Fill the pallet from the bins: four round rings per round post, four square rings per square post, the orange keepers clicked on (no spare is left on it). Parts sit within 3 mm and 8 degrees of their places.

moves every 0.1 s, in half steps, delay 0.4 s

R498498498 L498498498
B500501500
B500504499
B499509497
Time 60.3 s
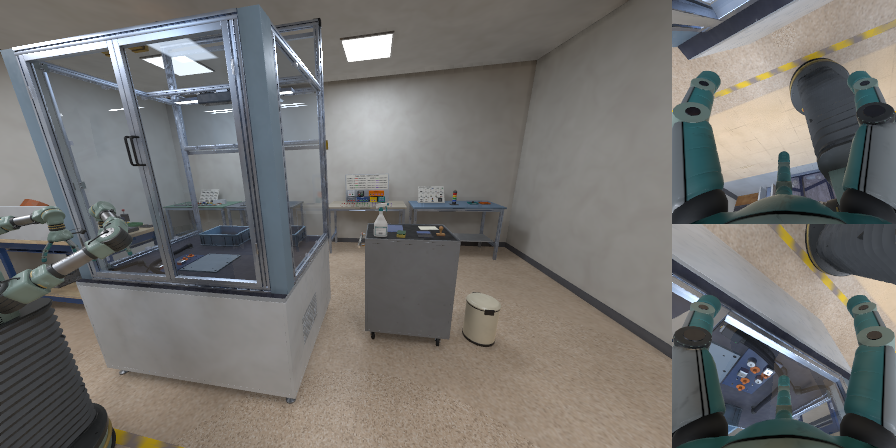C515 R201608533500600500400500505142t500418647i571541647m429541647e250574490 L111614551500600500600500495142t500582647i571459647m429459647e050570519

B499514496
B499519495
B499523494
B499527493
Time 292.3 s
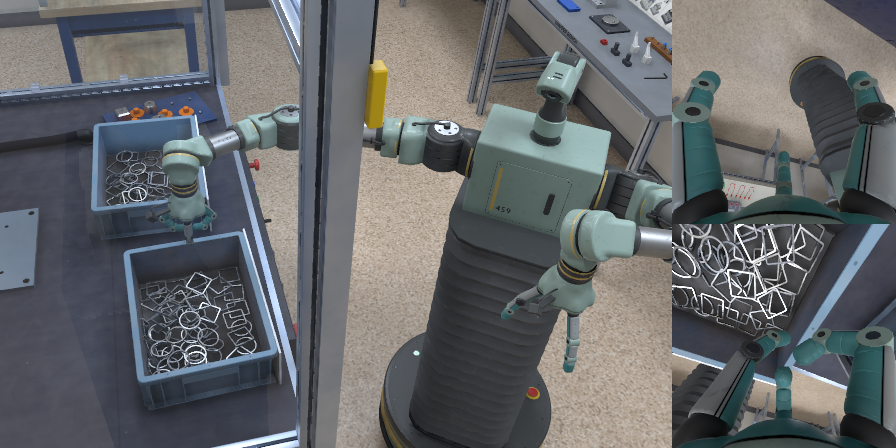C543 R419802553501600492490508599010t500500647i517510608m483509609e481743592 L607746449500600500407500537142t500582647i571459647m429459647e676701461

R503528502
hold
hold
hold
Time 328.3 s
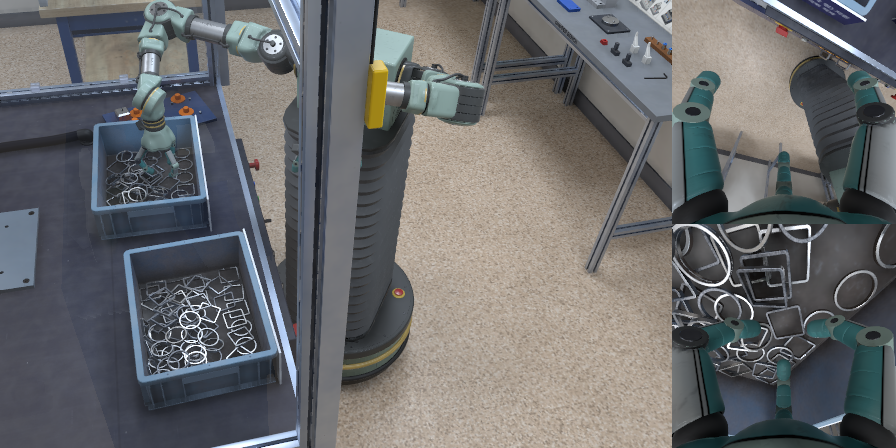C543 R386824647506600495596495526057t500463638i532518638m468518637e383741717 L505747552500600500407500535142t500582647i571459647m429459647e573701564

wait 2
R504518501
R506538499
R506548499
R504542498
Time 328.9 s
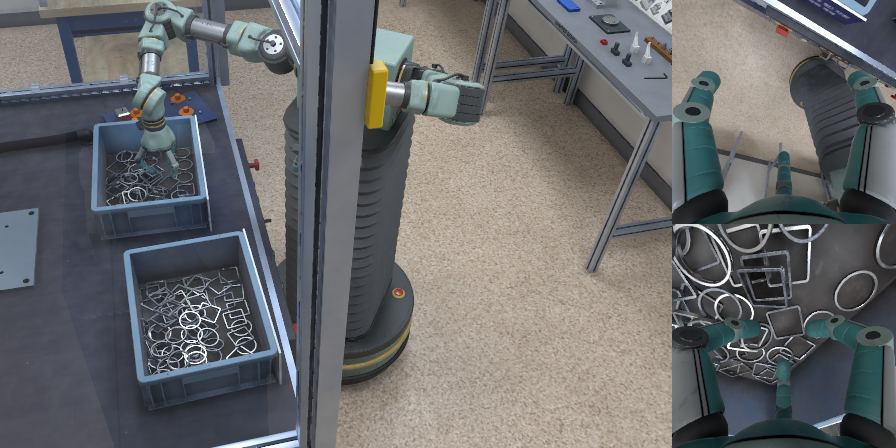C543 R386824648506600495596495526057t500463638i532518638m468518637e383741717 L505746552500600500406500535142t500582647i571459647m429459647e573701564

R503532500
R504522501
R504512501
R504506501
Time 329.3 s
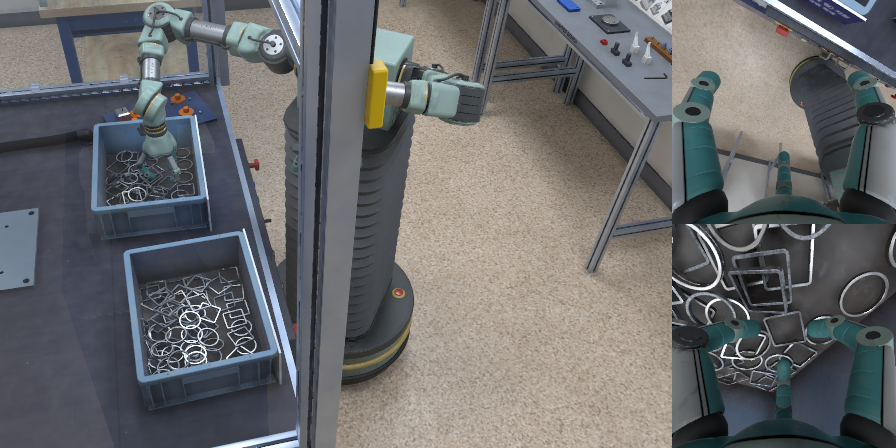C543 R386831647506600495596495526057t500463638i532518638m468518637e382744714 L505746552500600500406500535142t500582647i571459647m429459647e573701564

hold
R502500501t500502498i496498495m504498495
Rt500512495i490494495m511494495
Ri490494496
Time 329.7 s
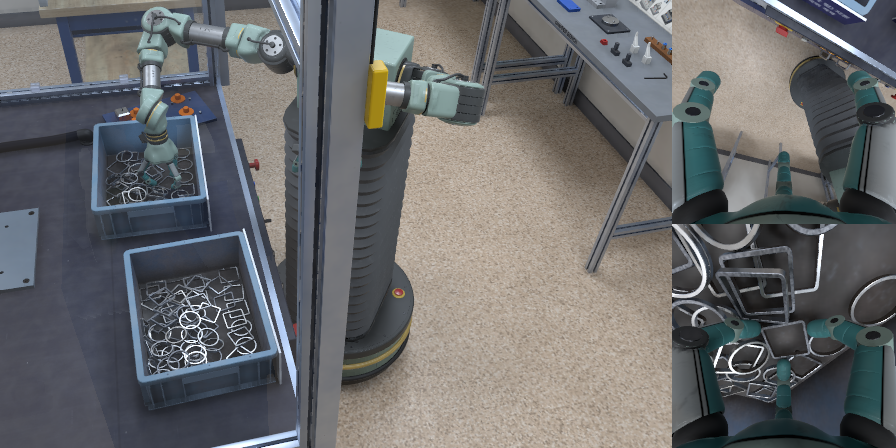C543 R386836647506600495596495526057t500463638i532518638m468518637e382745713 L505746552500600500406500535142t500582647i571459647m429459647e573701564

Rt500503500i497498500m504498499
Rt500507498i488493495m512493494
Rt500514494i480488489m520488489
Rt500516493i479487488m522487488
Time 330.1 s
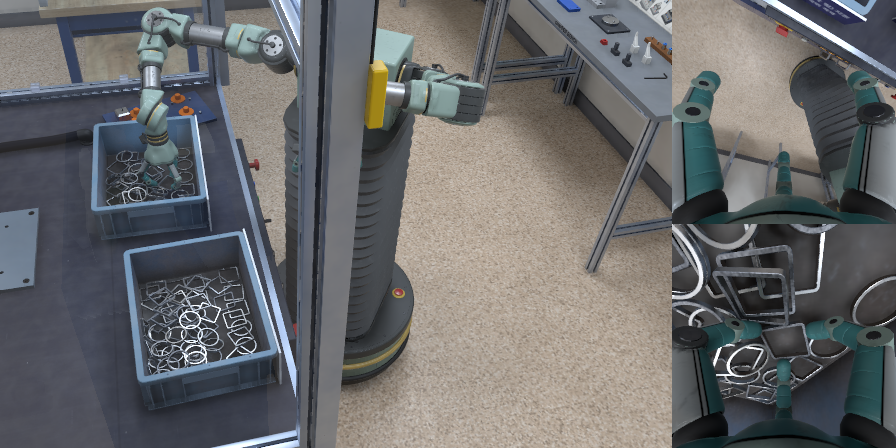C543 R386836647506600494596495526050t500468635i529517635m471517635e382745713 L505746552500600500406500535142t500582647i571459647m429459647e573701564

R502498501t500517492
R502496501i483488491
R502494501
R502492501
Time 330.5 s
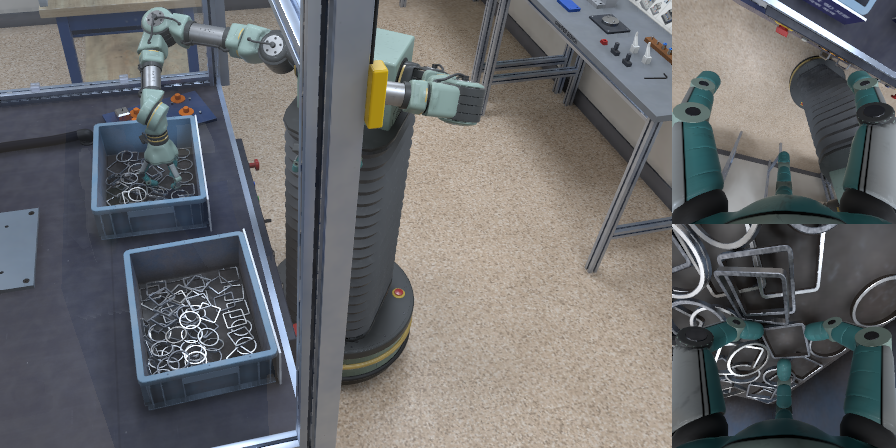C543 R386836647506600494596496526050t500467636i527517634m471517635e382745713 L505746552500600500406500535142t500582647i571459647m429459647e573701564

R502488501
R502480504
R501462508
R500446513t500519490i484489492m521487487
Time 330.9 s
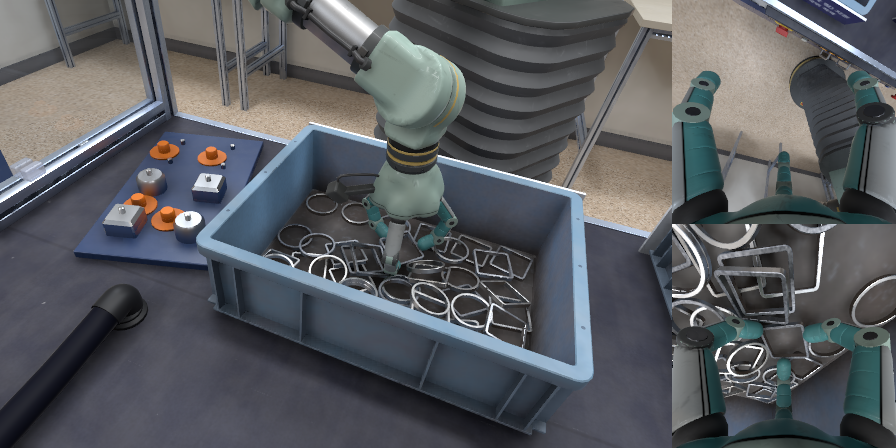C541 R531603359508600502535496594049t500466637i526516633m471516636e475512394 L678514400500600500417500444142t500582647i571459647m429459647e707469463

R478436511500490500500
R464434515498478502500
R449434522498468502500
R439436526498464502500e474456555
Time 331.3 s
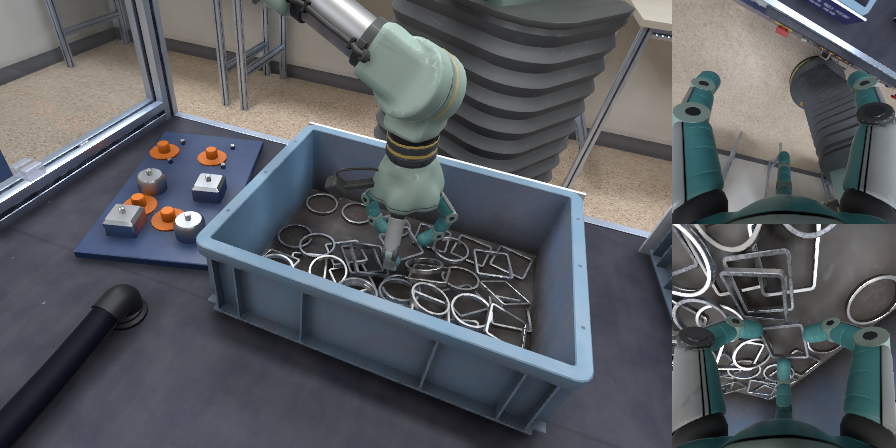C541 R531598359508600502535496594049t500466637i526515633m472516636e473509396 L678514401500600500417500444142t500582647i571459647m429459647e707468463

R435436528498462502500i484488493m520486487
R435438528498462502500
R443446526500468502500
R455458521500476502500
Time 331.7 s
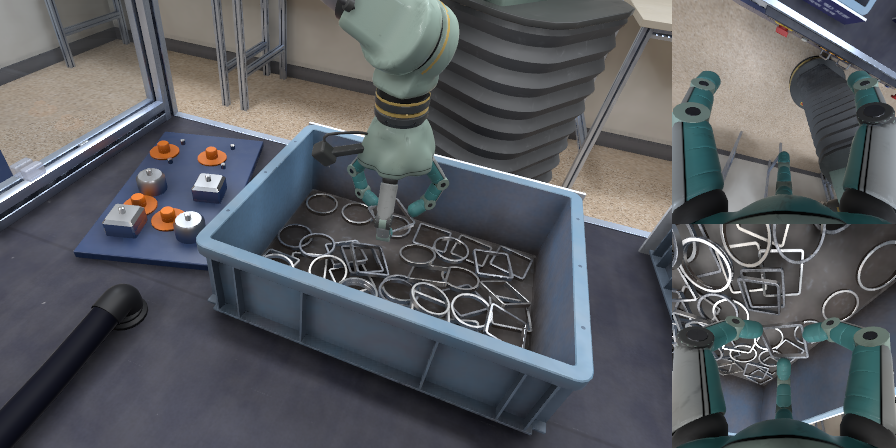C541 R523587362507600502521497598049t500466637i526515633m471516636e468500405 L678514401500600500417500444142t500582647i571459647m429459647e707468463

R476474511500486502500
hold
R498496502500498500500
R500498502i485488493
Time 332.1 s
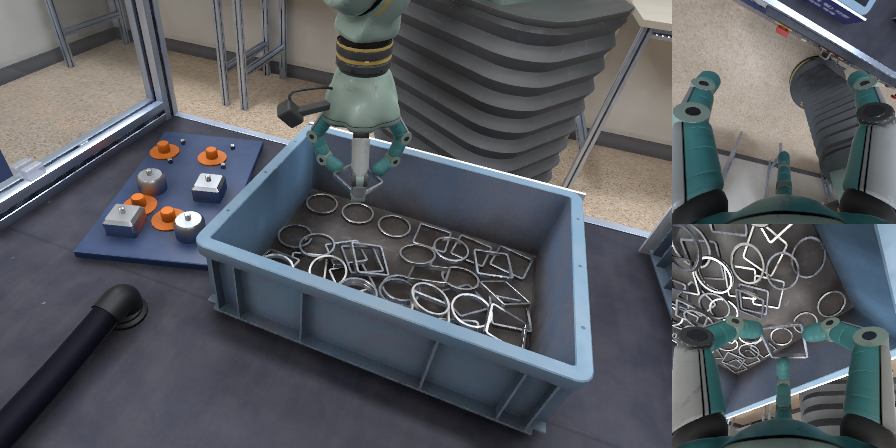C541 R512576367505600502499498600049t500465637i526515634m471516636e465492416 L677513401500600500417500444142t500582647i571459647m429459647e707468463

hold
hold
hold
R482486509498494500500
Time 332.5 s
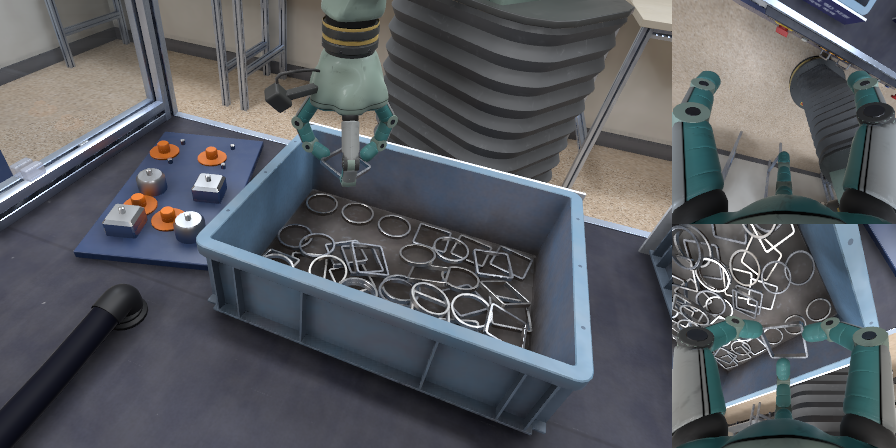C541 R509574367505600502494498600049t500465637i526515634m471516636e465491418 L678514400500600500417500444142t500582647i571459647m429459647e707468463

R461476517498486498500t500520489i486488493m520485487
R431468528496476494500
R411468535496468492500
R395476543496464492500e491472586
R389486543496460492500e494484578
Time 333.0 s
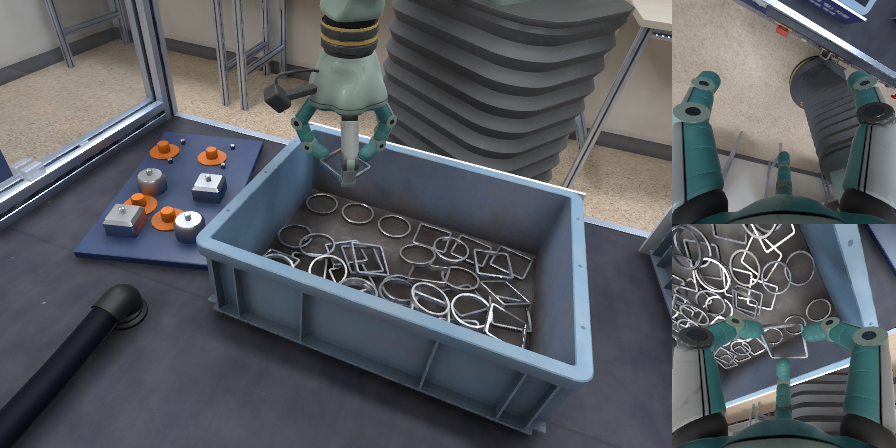C541 R506573369505600502490498600049t500465637i526515634m471516636e464489421 L678514400500600500417500444142t500582647i571459647m429459647e707468463

R389500543494460492500
R393512539494460494500
R399532539496460494500i487488494
R403548537496460494500
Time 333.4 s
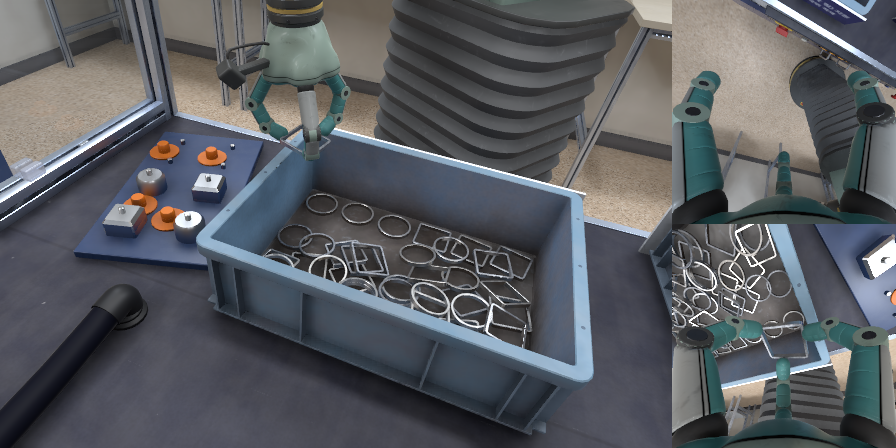C541 R488569376510599502469502595049t500465637i526515634m471515636e462483437 L678514401500600500417500444142t500582647i571459647m429459647e707469463

R415566533496464494500
R429576528496468494500e486552500
R455574519498478496500t500520488i487488494m519485488
R476562511
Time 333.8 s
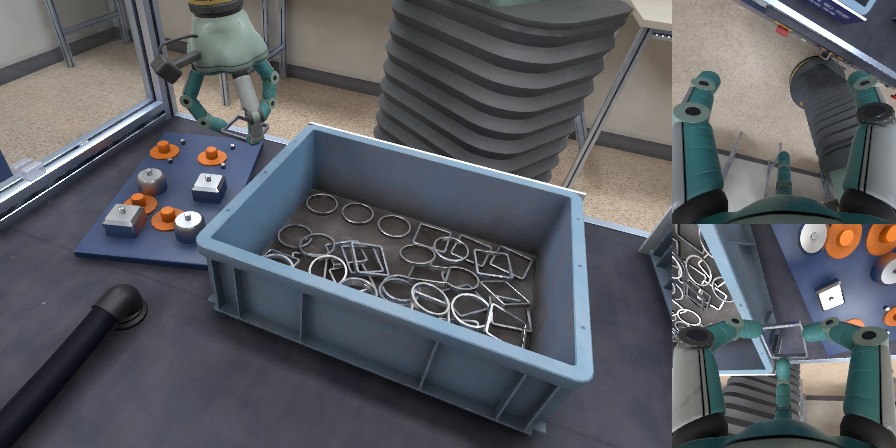C541 R471573382514599502449506586049t500465638i527515634m471515636e461485445 L678513401500600500417500444142t500582647i571459647m429459647e707469463

R494536506
R500514504
R502500504498500502500
hold
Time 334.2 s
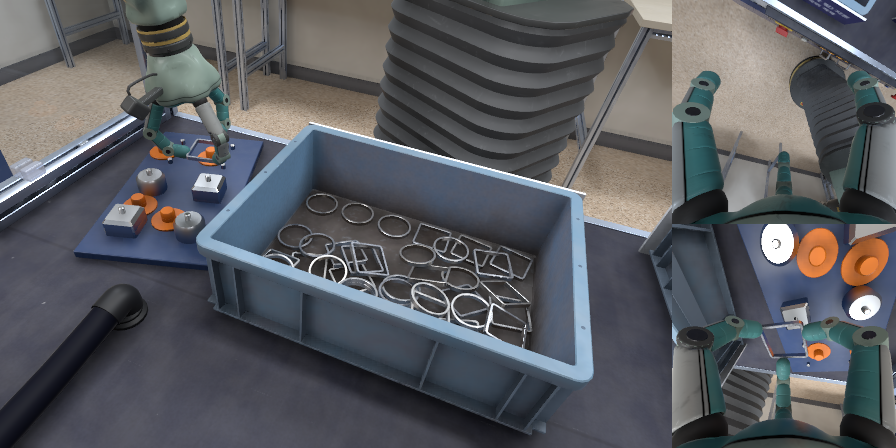C541 R459587386518598503434510575049t500465638i527514635m471515636e459493444 L677513401500600500417500444142t500582647i571459647m429459647e707469463

R500496502
hold
Rt500521488i487489495m518485488
hold
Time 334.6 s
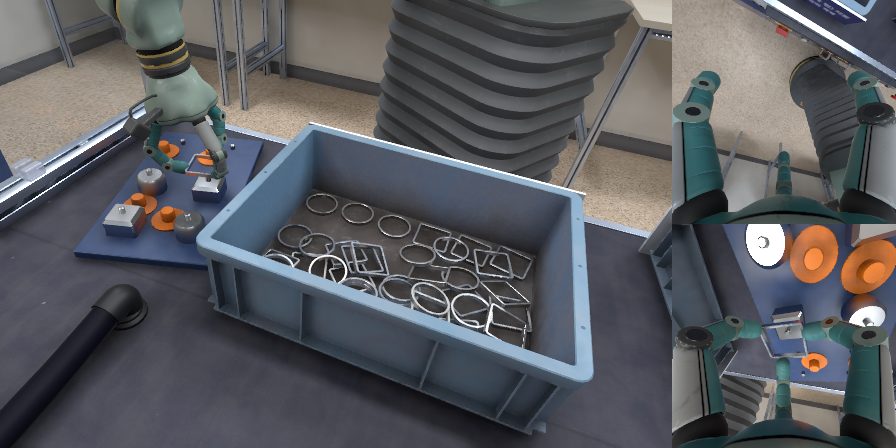C541 R459590386518598502434510574049t500465637i527514635m471515636e459494444 L678514401500600500417500444142t500582647i571459647m429459647e707469463

hold
hold
R500512504500502496500
R498526506500502492500
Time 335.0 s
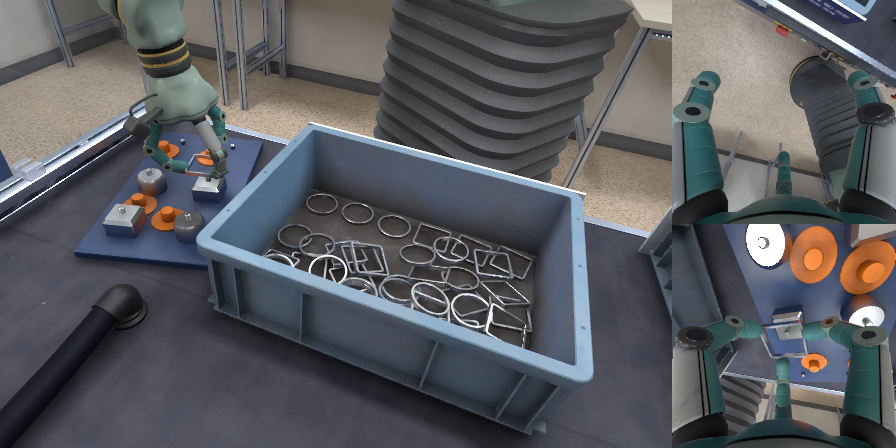C541 R459590386517598502434510574050t500465637i527514635m471515636e459494444 L677514401500600500417500444142t500582647i571459647m429459647e707469463

R500530506
R500526504
R502520504
R500516502
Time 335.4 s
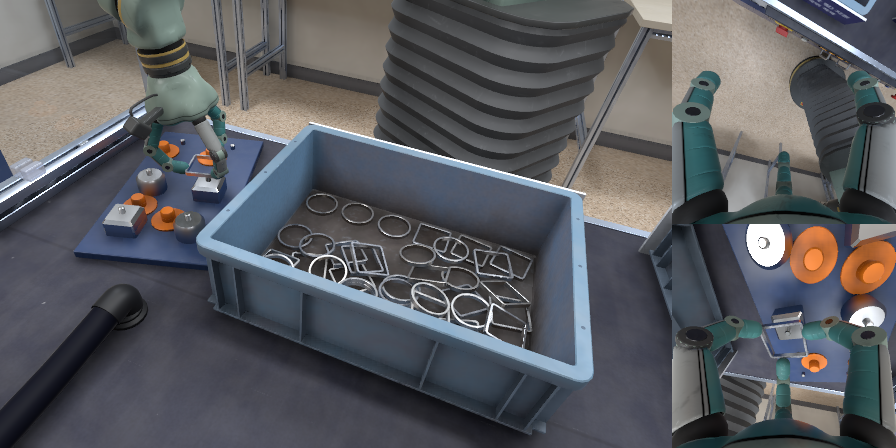C541 R459593386520598502435511575050t500465637i527514636m471515636e459496443 L678514401500600500417500444142t500582647i571459647m429459647e707469463

R500516502
R500518502t500515493i491491496m514489492
R500514504t500506497i497497499m505496498
R500506502t500499501i500500501m499500501
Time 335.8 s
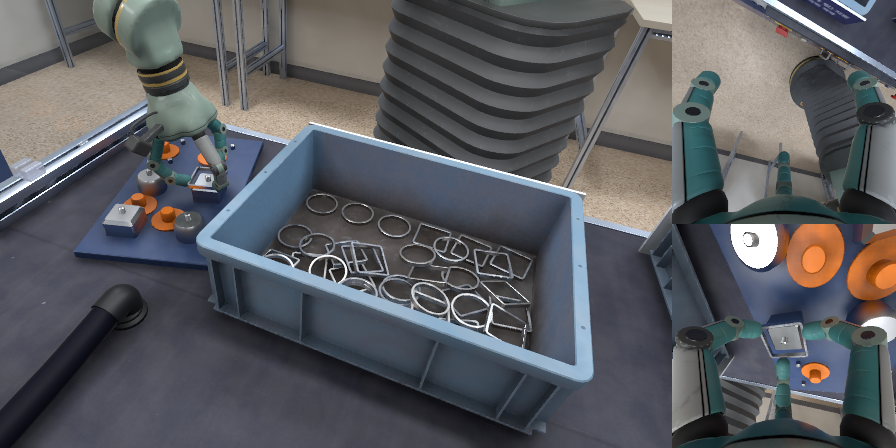C541 R459597387521598502435512575050t500465637i527514636m471515636e458499442 L677514401500600500417500444142t500582647i571459647m429459647e707469463

Rt500498502i501501503m498501503
Rt500496505i502501505m497502505
Ri503501505m497502505
Rt500497503i502501503
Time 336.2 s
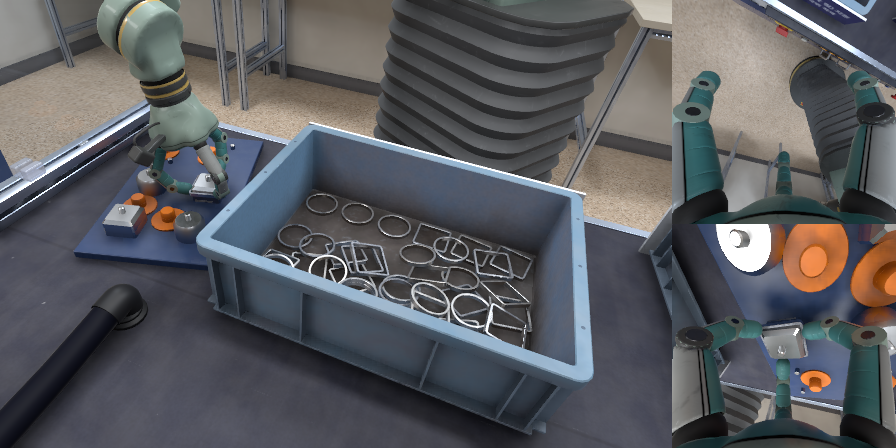C541 R458600387521598502435512575050t500465638i528515636m471515636e458501441 L678514401500600500417500444142t500582647i571459647m429459647e707469463

Ri502502501m498502502
Rt500499500i503502500m499502500
Ri503503500
hold
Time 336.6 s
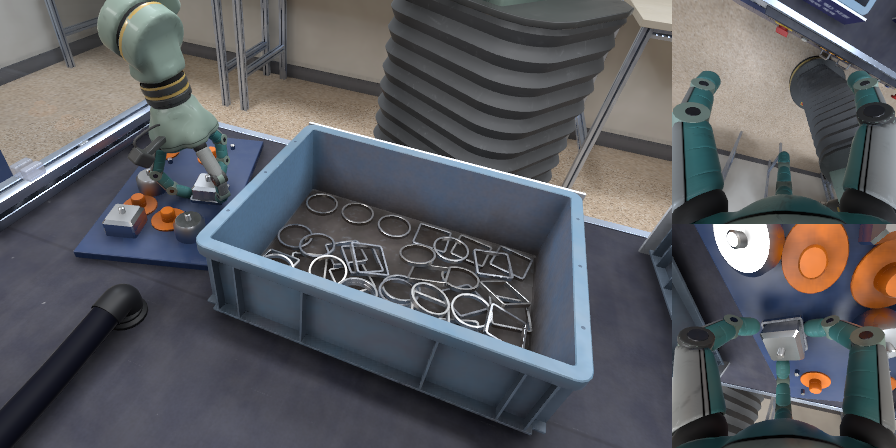C541 R459600387521598502435512575058t500461642i530516641m468517641e458501441 L678514401500600500417500444142t500582647i571459647m429459647e707469463

Ri503502501
R500494504
R500474504e500496512
R502450502500502502500e502480516
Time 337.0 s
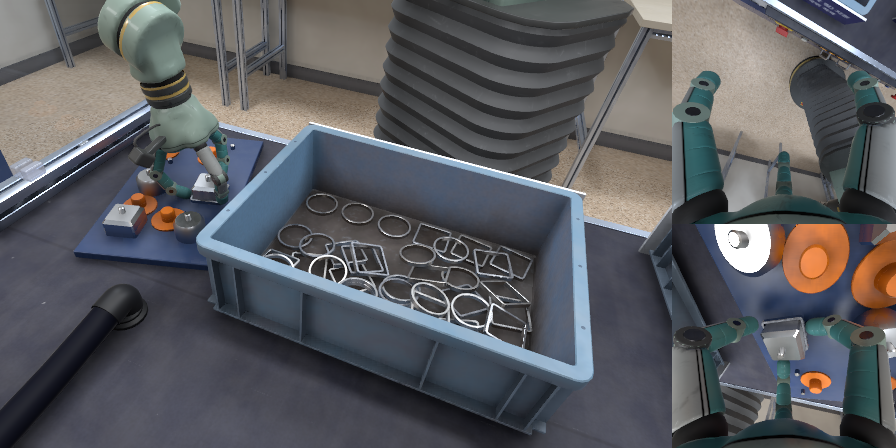C541 R459600387521598502435512575061t500460643i532518641m467519641e458501441 L678514401500600500417500444142t500582647i571459647m429459647e707469463

R510418498498502512500
R520398495497504522500t500503497i498499496m502499497
R542394485497512526500t500504497i497499499m503499499
R561402474497524524500t500510496i489494497m511494497
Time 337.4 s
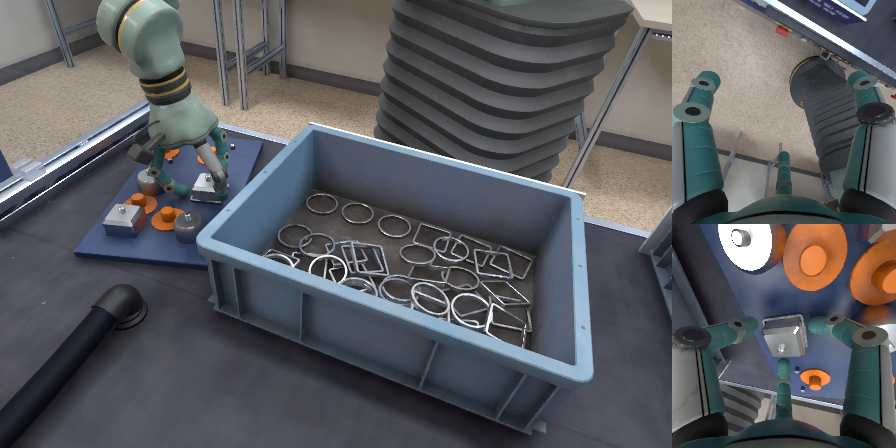C541 R459597387521598502435512575063t500460643i534519642m467519641e458499443 L677514400500600500417500444142t500582647i571459647m429459647e707469463

R581418463497530522500t500502498i499500500m499500500e517448475
R589432455497532522500t500504500i493496497m506496497e515464454
R602454449497534520500t500508498i488493494m511493494e512482432
R608472447497534520500t500497499i504502500m497502500e513498408
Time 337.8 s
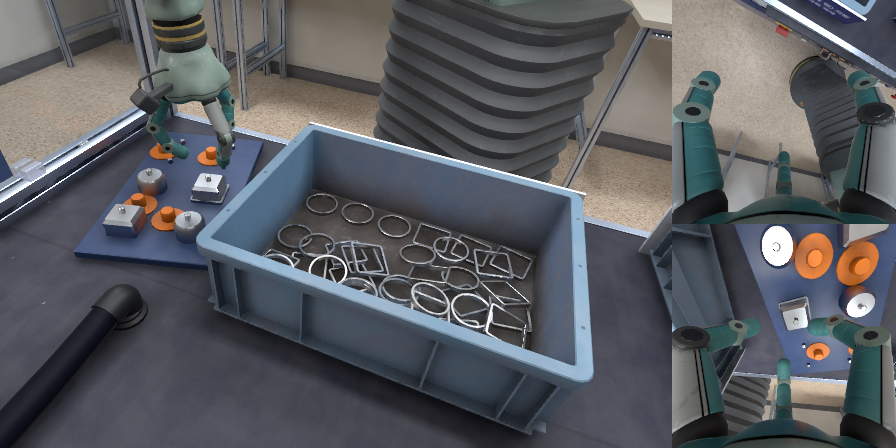C541 R467576383504600499442503581050t500467639i528516640m472516639e461484445 L678514401500600500417500444142t500582647i571459647m429459647e707469463

R612490447497534520500i507504500m493504501e516518386
R612504445497532520500m490506502e520540371
R610520447497532520500
R608532447497532520500i502501500
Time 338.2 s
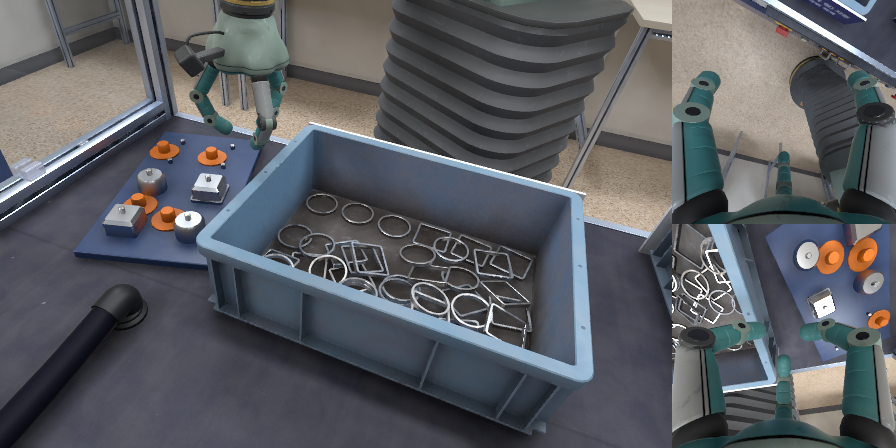C541 R482569374491600499458498591037t500471638i522512636m478512636e464480434 L677514401500600500417500444142t500582647i571459647m429459647e707469463

R604544449495532520500
R600552451495532520500
R591560455495532520500
R583562461497532520500e579670404
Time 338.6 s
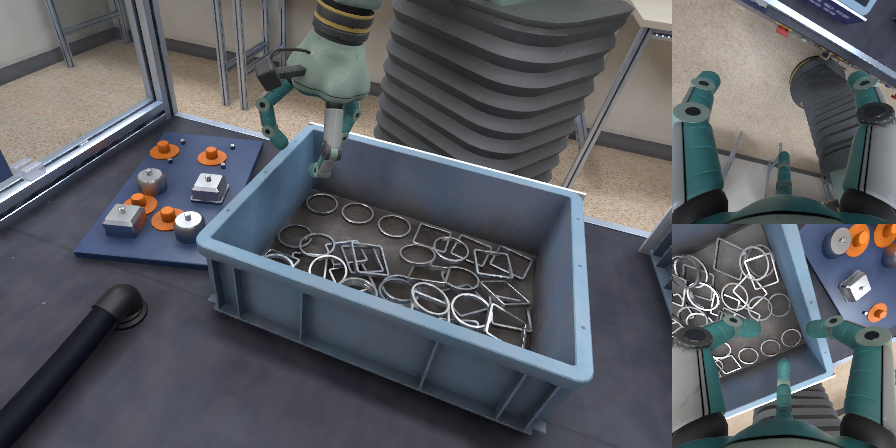C541 R503572363478598500478494597056t500464638i531518637m469518638e468489409 L678514401500600500417500444142t500582647i571459647m429459647e707469463

R559560474498524514500e566616436
R532550485e545560463
R508530498e518522487
R502512502500500502500e506508494
